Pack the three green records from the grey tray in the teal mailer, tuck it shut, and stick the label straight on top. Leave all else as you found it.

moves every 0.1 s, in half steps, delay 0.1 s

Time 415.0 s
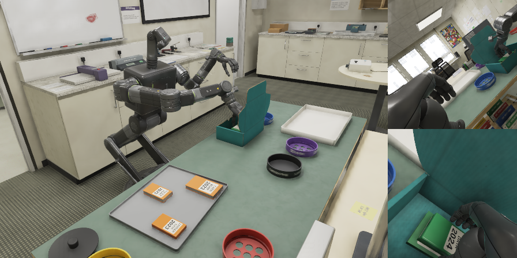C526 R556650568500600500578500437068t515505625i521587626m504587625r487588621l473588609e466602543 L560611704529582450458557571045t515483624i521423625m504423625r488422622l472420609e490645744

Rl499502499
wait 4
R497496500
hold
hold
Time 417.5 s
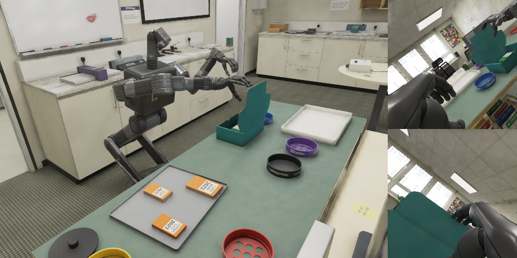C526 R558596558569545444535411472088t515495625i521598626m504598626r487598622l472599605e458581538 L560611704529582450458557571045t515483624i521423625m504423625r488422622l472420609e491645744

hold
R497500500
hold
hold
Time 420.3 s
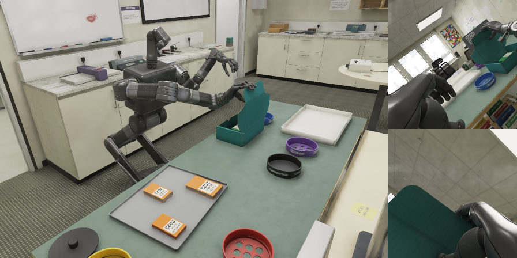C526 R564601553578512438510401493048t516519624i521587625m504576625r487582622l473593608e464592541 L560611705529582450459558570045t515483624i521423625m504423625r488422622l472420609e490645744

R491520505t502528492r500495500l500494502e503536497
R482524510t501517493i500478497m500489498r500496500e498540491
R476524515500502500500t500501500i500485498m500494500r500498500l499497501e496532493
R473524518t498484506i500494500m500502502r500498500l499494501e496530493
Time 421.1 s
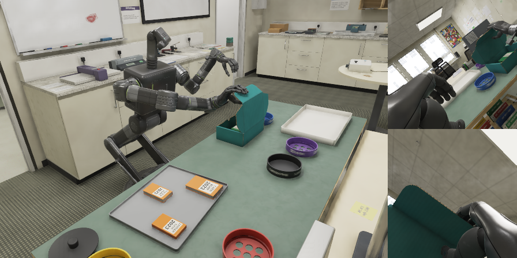C526 R556607560577513438510401492039t515521624i521576626m504575626r488577622l473582609e463601539 L560611705529582450458557570045t515483624i521423625m504423625r488422622l472420609e491645744

R479524513517500520500t500489500i500512499r500509500e495506494
R482528510521500524500i500507499e495504494
R488528505523500527500i499502500m500502500
R494532500521500527500i500499500
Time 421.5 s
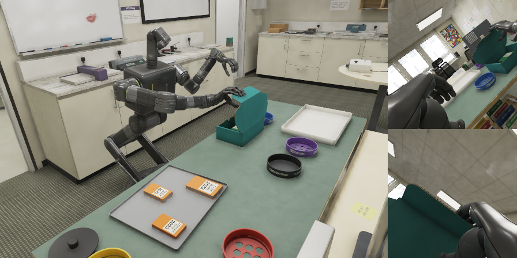C526 R552612563574533441526406479062t515510624i521587625m504587625r487586622l473585609e461602537 L560611705529582450459558570045t515483624i521423625m504423625r488422622l472420609e490645744

R497526497514500517500i500497501l500498501
R500518494i500495500l500501501
Rm500495499r500497500l500503500
R502508496503500503500i500494500m500494499l500503500
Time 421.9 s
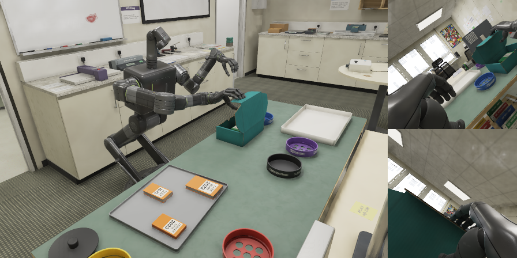C526 R552615563571541443531409474064t515509624i521587625m504588625r488586622l473585610e460603536 L560611705529582450458558570045t515483624i521423625m504423625r488422622l472420609e490645744

Ri499494500
Ri499494500m500494500r500498500
Rt500499500m500495500r500499500l500501500 L500498497t500499500m500501500r500501500l500501500
R483500504 L512496468491506508500t500496500i500501500
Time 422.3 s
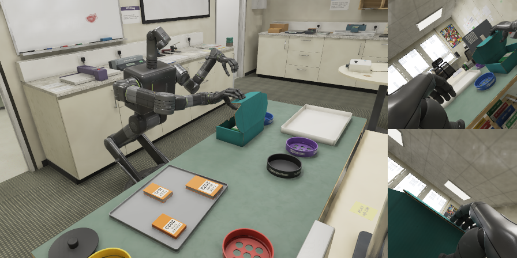C526 R552615563571541443532409474062t515509624i521586625m504586625r487585622l473587610e460603536 L560611704529582450459558570045t515483624i521423625m504423625r488422622l472421609e490645744

R456490517t501500500m501495500e496488495 L528496426477512520500t500499500i500500501l500502500
R438476519507498505500t501500500i500495500m501495500 L540494397468518527500t500498500r500502500
R433466511516496507500t500501500m500497500r500499500 L543494387465518527500t500494500i500503500m500502500r500503500l500502500
R435456495532490512500t500502500i500498500m500499500r500495500l500494500 L543492384468518527500t500501500i500501500m499500500r500502500
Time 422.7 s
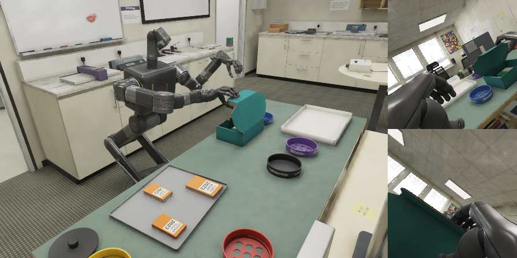C526 R542612567571546447535411470059t515509624i521582625m505583625r487584622l473588609e457600533 L566611687510574434456563564041t515480624i521424626m504424625r488424622l472423609e498643743

R442452479544486517500t500509500i500497500m499499500r500494500l500492500e439484444 L541494385471516525500t500496499i500504499m500502499r500502500l500502500e550476491
R456454458551482519500t501519498i500492499m500496499e424488439 L540492387477516522500t500502500i500501500m500502500e554464493
R473464444554480520500t501521497i500489499m500493499r500496500l499496499e417498440 L541494385484516522500m500501500l500502500
R496478427554480517500t501519496i500488499m500492499r500496500l499497500e415508447 L541492385490514519500t500500501i500501500m500499500r500501500
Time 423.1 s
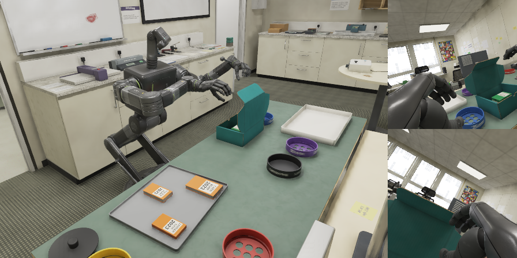C526 R533604561569568473549430448037t516525623i521575624m504579624r487578622l473579609e443599521 L573609663489564424452564560038t515479624i521426625m504426625r488426622l472424609e509636741

R514492415554482517500t499495501i500500501m500499501l500499500 L541492385493514516500t500494499i500504499m500501500r500502500l500502500
R515496426543486513500t499492502i500500501m500497501r500495500l500495500 L531492410496510511500t500498500i500502500m500503500
R509498455525492508500t499491503m500496501 L518496447500504506500t500495499i500503500m500502500
R504498480511494504500 L508496475500500503500t500502500i500499500m500500501
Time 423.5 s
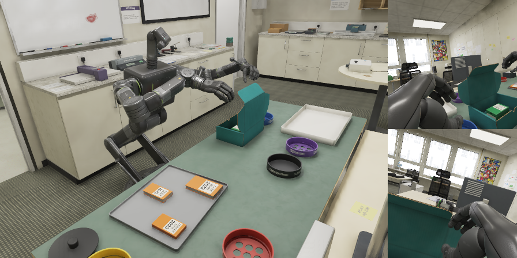C526 R536604549563577501560452437035t515523624i521572625m504574625r488573622l472575609e431601515 L579609646478561424451561563033t515476624i521429625m504428625r488428622l472426609e520623739

R502498487507496502500t500503500i500498500m500500499 L504496486500500503500m500501500
R503498485507498502500t499500500i501500500m500499500 L503496485i500499500m500501500e510474499
R503500482508498503500t500499500 L503496482501502502500e513464500
R503498482508498503500i500501500 L504496480e513462500
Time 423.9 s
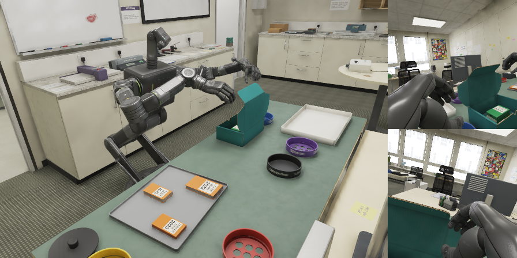C526 R536604546562579507563456436033t515523624i521571625m504572625r488572622l472574609e429601515 L580608643476560424451560563034t515477624i521428625m504428625r488428622l472426609e522618738

R501498483507498502500t500499500 L504496480500502503500
R501498486508498501500 L503496482
R503498485508498501500 L503494485
R503500485508496503500 L503496482501502502500e512468492
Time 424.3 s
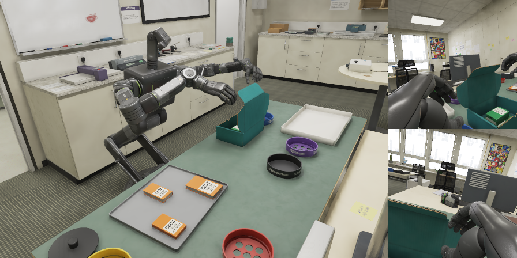C526 R537604543560579512564461434034t515522624i521571625m504571625r488572622l472574609e428602514 L582608639475560424451559564034t515477624i521428625m504428625r488428622l472426609e525612738

R503500485508496503500 L501496480e513470491
R503500485508498503500e493494498 L503496482500502503500e512476490
R503500479511496504500 L507498481501500504500r500501500e515504484
R508498464518494506500t500501500 L513494463505500509500t500496500i500502500m500501500e533544461
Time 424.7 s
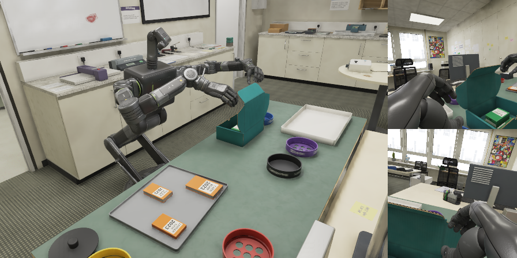C526 R538604540558579519567467434034t515522624i521571625m504571625r488572622l472574609e427601514 L583608635472560425450558564034t515477624i521428625m504428625r488428622l472426609e527608736

R512502450526490509500 L517496440509500513500t500501500i500499500m500499500e549572434
R517504437533488511500r500499500 L524494424510498515500t500496500i500502500m500501500e557568416
R520500425540486513500i500499500m500499500 L529490411516494518500t500501500i500500501e559538407
R522502418546486516500 L532490399524490524500i500501500
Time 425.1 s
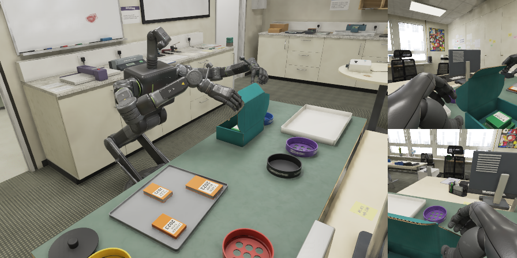C526 R542605529549577540574487434033t515523624i521571625m504571625r488571622l472573609e427602514 L587608622466562429444547568031t515475624i521430625m504429625r488429622l472426609e538620721

R514498440535488510500 L534486389530484529500
R505498475 L537486384536478532500
L537486384538474536500
R496496501 L536486385540474534500
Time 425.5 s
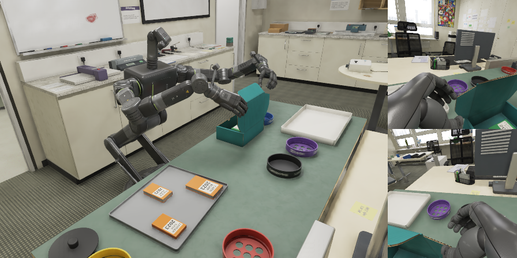C526 R544605522543572554578500437032t515523624i521570625m504570625r488571622l472574609e430603515 L595606599459569440428517568032t515476624i521430625m504429625r488429622l472426609e549614696

L525490418529482525500
L510494462
L502498496503496500500l500501500
hold
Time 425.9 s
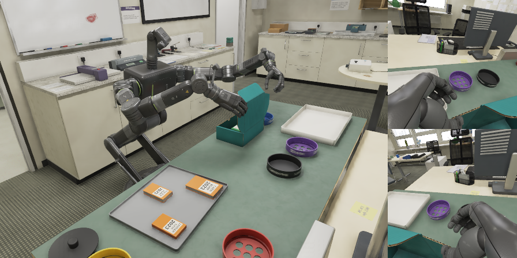C526 R544605522544572554578500437032t515523624i521570625m504570625r488571622l472574609e430603515 L598605589456572446422500563032t515476624i521430625m504429625r488429622l472426609e552607681

hold
hold
hold
R497500500
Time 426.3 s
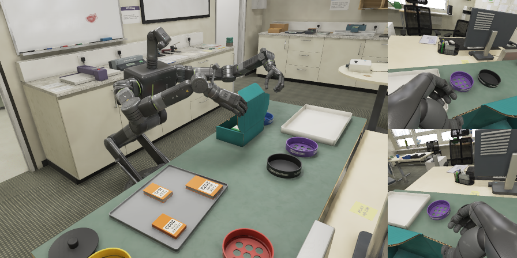C526 R544605522544572554578500437032t515523624i521570625m504570625r488571622l472574609e430603515 L598605589457572446422500562032t515476624i521430625m504429625r488429622l472427609e552607682

L496498501
R497498500
hold
hold
R503510510t500501500i500499500m500498500r500498500l500498500 L488508492i500501500m500501500r500502500l501502500
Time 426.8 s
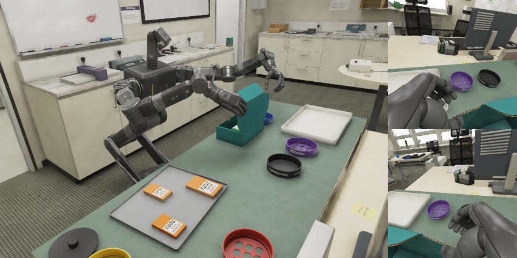C526 R544605522544572554578500437032t515523624i521570625m504570625r488571622l472574609e430603515 L598605589457572446422500562032t515476624i521430625m504429625r488429622l472427609e552607682

R508522519t500502500m500499500r500494500l500494500 L480520483t500497500i500504500m500505500r500505500l501506500
R512530526499500498500t500507499i500497500m500498500l500494500 L476530478499500498500
R514528525t500504500i500496500m500495500l500496500 L479530479t500494500i500504500m500505500r500505500l500505500
R512528524499502498500t500504500i500495500r500495500l500495500 L479526481499498498500t500492500i500504500m500505500r500505500l500504500
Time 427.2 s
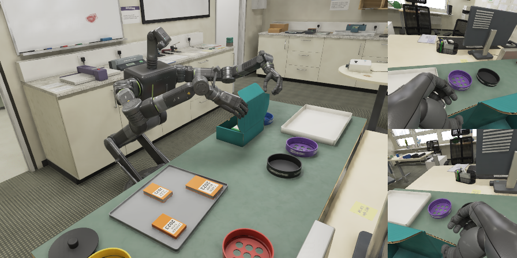C526 R546610526544572553578499437027t515527624i521568625m504569625r488566622l472568609e431605515 L595610586457572446422501562026t515474624i521433625m504434625r488433622l473432609e552611683

R510524523499506498500t500505500i500493500m500495500r500495500l500495500 L478522484499494498500t500495500i500504500m500505500r500505500l500504500
R503514519502516499500t500504500i500495500m500495500r500495500l500495500 L481514490498484501500i500504500m500505500r500505500l500504500
R498506513504526502500t500503500i500495500m500495500r500495500l500495500 L486506499501474504500t500498500i500504500m500505500r500505500l500504500e498498525
R491500508505536503500t500503500i500495500m500495500 L488500505502464506500i500504500m500504500l500504500
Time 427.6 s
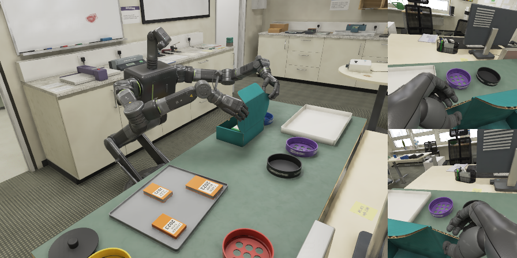C526 R548614529548572550573499432015t515532624i521561625m504562625r488560622l472563609e432607516 L591614583461572442418501557015t515468624i521438625m504440625r488439622l473437609e551613686

R489498509507542505500t500503500m500496500e503484500 L488498505502458506500t500497500i500504500
R489498512508546503500t500504500e508484503 L485496505501454507500t500497500i500503500
R489498512510550502500t500502499i500498499l500498500e518486508 L483496504501450510500t500497500i500502500
R489498515510552502500t501507498i500496499m500498499r500498499l500495500 L480498504499448511500t500497499m500501499
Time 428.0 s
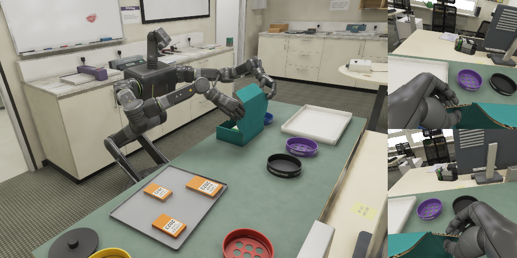C526 R547615531558571540554504416009t515534624i521557625m504558626r487558622l473560609e432604515 L590614584474571435406497535009t515466624i521442625m504443625r488442622l472440609e551612691

R490498516510552502500t501512496i500494498m500497498r500497499 L479500503499448511500t501493498i500503499m500502499r500502499
R492498518511552501500t502513496 L477498501499448511500t502488496i500506498m500504499r500503499
R494498521511552501500t502513496i500496498m500497499l501498499 L477498498499448511500m500503499l501501500
R495498522511552501500l502498499 L478498495498448510500t501489497i500504499m500504499
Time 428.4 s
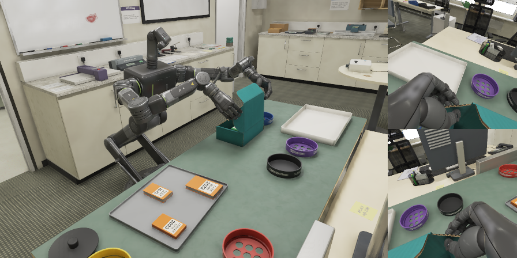C526 R546614533569570519517511402002t514537623i521551623m504555624r487560622l471557610e440602519 L588614585496570429401489495002t515462623i521447624m504444625r487440622l472440609e551610689

R498498523511552498500t502510497e554486535 L476498494495448510500m500505498
R498498523510552497500i500498500r501496498e555486540 L476498494495450510500t501491497
R498498523510548497500t501508498m500497499l502499500e555490542 L475500492495452510500t501493497i500502499
R501500523509538498500t501507498r501497499e547496539 L475498490497462508500t501495498m501504499r500502499
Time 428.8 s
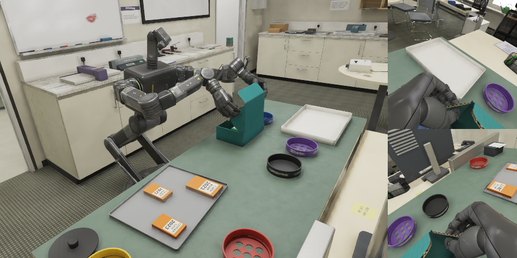C526 R546615536573568498482517403000t515538623i521552624m504556625r487559622l471556609e450600526 L585614584517568429409483462000t515461623i521448624m504444625r487441622l472440609e552610680

R504500523506524498500t501505498r500498499l501500500 L475498487497476505500t500497499i500501500
R504500526502512496500t500503499i499500500m500498500r500499500 L475500487496488501500i500501500
R502502527498504494500t500501500 L472502489495496497500t500498500
R492508528494500490500t500499500i500499500m500499500 L470508496491500489500t500499500i500502499m500503499
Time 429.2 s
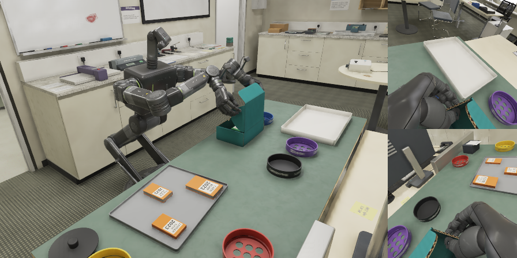C526 R546614539574566488468520408001t515539623i521554625m504556625r487558621l472556609e455600531 L581614583527566430417480449001t515461623i521445625m504445625r487443621l473440609e552610675

R484514527488498484500i500499500 L467514505488502484500t499500500i499502499r500499500
R478520527483496480500t499498501r500499500 L465518512485504479500t499501500i499502499m500502499
R472524526482496479500t499500500i500495498 L463522516483506477500t499499500i499505499e495526544
R471530528480496477500t501506498m500498499 L464528520482506476500t500495498i500508497m500504498e492530549
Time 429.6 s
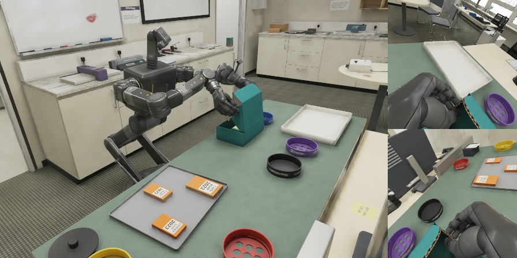C526 R543616544581556483470515406004t515537624i521556626m504555625r488558622l472556609e453604529 L576616585534556424414486451004t515462624i521443625m504445625r487442621l473440609e551615681

R468534527478496474500t502512496i500492498m500497499r500498499 L464534520481504472500t501490496i500511496m500505498r500501500e489534549
R471538528477494473500i499492498e488556495 L464540520480504470500t501489496e485542544
R472542526477494473500i499491497m500497499e489572499 L465542517480506470500t501491497e481554540
R476546524476496476500t501508497m500496498e488576505 L468544515482506473500e478566535
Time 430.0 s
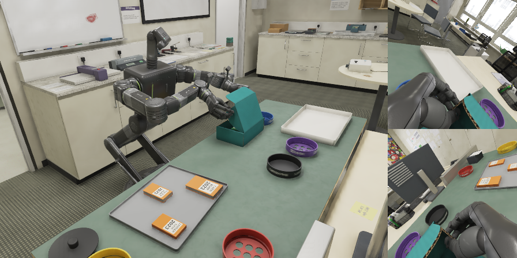C526 R537621548590537477474505404001t515540623i521557626m504555625r488556621l472556609e450614527 L571621590542536417412496453001t515461623i522444625m504446625r487443621l473440609e549622691

R479546521476496476500e487570506 L471546512482506473500i499508497e472568532
R482546518476494478500e484564506 L475546508484506472500t500491497e468566530
R485544516479494481500e482562507 L478542505486506475500t500493498i499506498m500503498e468562527
R494530511485494489500e487542506 L486530502493506482500t500498499i500502499m500501499e474544519
